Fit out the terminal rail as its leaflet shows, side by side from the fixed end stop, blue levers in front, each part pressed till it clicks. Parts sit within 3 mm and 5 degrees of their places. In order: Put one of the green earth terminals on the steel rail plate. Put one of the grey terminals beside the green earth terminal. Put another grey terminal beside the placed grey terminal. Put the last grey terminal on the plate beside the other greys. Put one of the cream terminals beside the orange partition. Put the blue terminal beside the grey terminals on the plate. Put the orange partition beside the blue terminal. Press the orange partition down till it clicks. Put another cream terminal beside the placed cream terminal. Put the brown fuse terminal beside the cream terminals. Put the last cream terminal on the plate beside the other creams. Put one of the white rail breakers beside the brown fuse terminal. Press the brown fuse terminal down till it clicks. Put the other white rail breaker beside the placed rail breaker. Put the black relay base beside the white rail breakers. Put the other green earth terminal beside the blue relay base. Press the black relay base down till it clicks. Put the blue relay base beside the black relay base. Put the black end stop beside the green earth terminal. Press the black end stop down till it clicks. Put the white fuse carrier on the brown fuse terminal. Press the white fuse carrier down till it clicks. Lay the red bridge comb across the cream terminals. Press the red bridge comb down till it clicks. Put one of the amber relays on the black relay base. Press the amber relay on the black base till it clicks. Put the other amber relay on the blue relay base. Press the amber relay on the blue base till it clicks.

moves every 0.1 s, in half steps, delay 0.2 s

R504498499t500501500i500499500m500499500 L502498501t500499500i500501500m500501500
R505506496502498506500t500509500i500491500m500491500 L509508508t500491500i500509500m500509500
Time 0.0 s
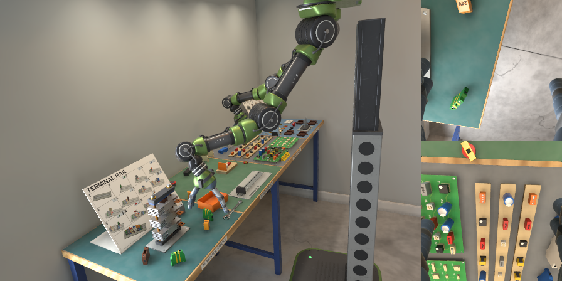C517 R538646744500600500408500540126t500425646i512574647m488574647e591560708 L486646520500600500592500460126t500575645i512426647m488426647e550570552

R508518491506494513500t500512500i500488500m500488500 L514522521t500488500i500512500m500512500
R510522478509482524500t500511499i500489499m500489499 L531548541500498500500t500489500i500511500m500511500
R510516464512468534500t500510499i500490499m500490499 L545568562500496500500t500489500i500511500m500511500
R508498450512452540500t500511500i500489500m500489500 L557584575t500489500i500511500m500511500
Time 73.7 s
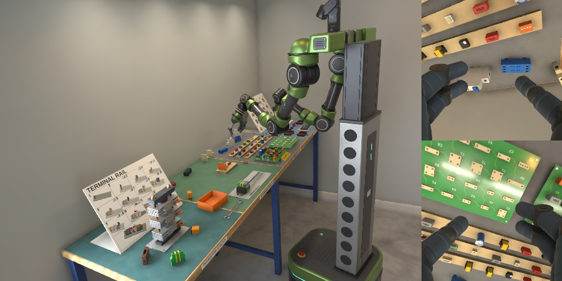C517 R612648797500600499494499400052t500465646i512534647m488534647e673634739 L532648772485594531419507441052t500535645i512466646m488466646e593619694

B513430527
B513433527
B512436526
B512438525
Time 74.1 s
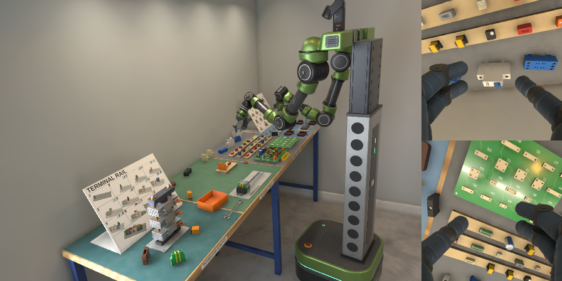C517 R617648816500600499501499400052t500465646i512534647m488534647e681634759 L539648785483594530424507436052t500535645i512466646m488466646e604619709

B511442523
B510446521
B509450519
B508455518
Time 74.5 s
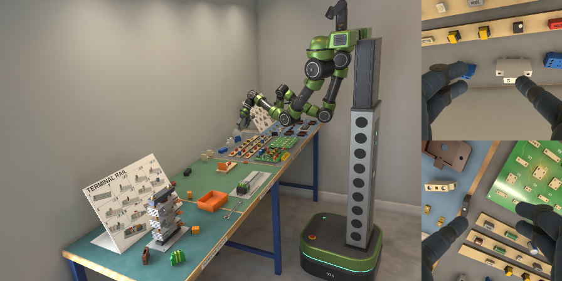C517 R620648836500600499509499400052t500465646i512534647m488534647e690634787 L545648800481594528429507430052t500535645i512466646m488466646e617619730

B507460516
B506465514
B506470512
B505476510
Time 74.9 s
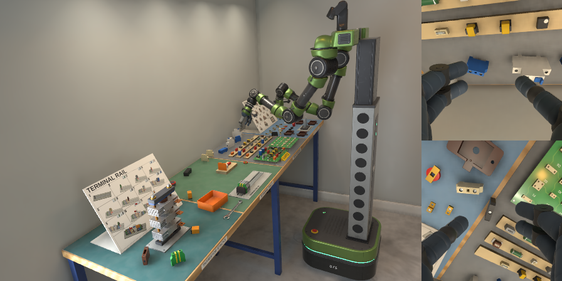C517 R622648849500600499514499401052t500465646i512534647m488534647e694634803 L549648809480594527433507426052t500535645i512466646m488466646e624620742

B503482507
B502488505
B501494503
hold
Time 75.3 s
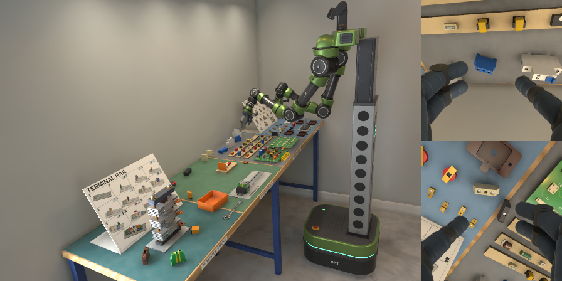C517 R622648856500600499517499401052t500465646i512534647m488534647e695634810 L550648814479594527435507425052t500535645i512466646m488466646e626620748

hold
hold
hold
hold
